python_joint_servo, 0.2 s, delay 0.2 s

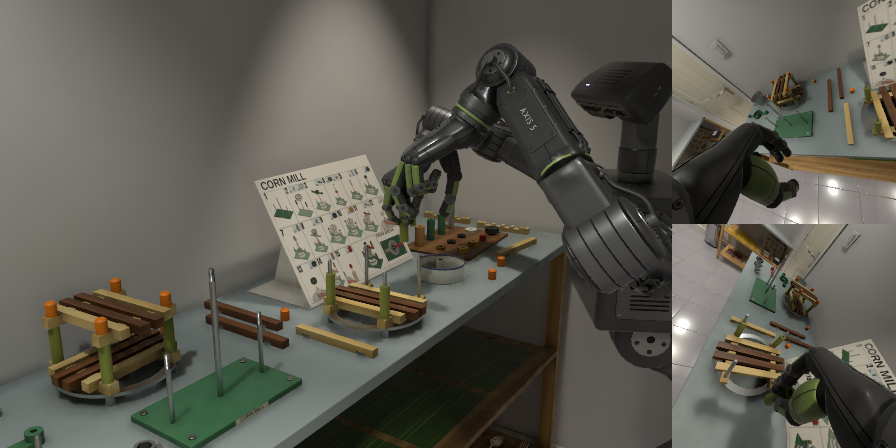R joints 112 49 -86 113 95 -71 28, 445 -114 185, 0 0 -100, 77 64 0, 6, tips 15 33 124, 24 48 125, 6 60 125, -10 43 56, -22 42 51. L joints 126 62 -72 111 93 -109 53, 386 288 308, -1 1 -100, -100 -10 1, 33, tips 15 -23 125, 24 -71 125, 6 -71 125, -10 -40 66, -22 -39 59. Torso joints 261. Base. Camera 360 1258 545, 16 -95 -26, -99 -16 -2
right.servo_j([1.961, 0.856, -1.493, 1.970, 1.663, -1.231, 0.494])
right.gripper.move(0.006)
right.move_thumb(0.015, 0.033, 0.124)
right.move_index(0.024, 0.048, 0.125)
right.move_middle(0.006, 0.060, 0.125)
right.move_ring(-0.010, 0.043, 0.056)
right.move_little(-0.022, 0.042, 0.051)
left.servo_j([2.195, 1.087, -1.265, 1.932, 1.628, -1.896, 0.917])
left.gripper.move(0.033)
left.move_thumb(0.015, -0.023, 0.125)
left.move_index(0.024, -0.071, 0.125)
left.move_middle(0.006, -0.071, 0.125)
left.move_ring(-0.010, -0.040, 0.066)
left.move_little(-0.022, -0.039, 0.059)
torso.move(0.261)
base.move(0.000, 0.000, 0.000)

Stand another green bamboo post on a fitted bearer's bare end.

right.servo_j([1.964, 0.836, -1.486, 1.971, 1.668, -1.232, 0.502])
right.gripper.move(0.000)
right.move_thumb(0.015, 0.042, 0.122)
right.move_index(0.023, 0.048, 0.124)
right.move_middle(0.006, 0.052, 0.122)
right.move_ring(-0.011, 0.043, 0.056)
left.servo_j([2.196, 1.088, -1.265, 1.932, 1.628, -1.896, 0.916])
left.move_thumb(0.015, -0.022, 0.125)
left.move_little(-0.021, -0.039, 0.059)
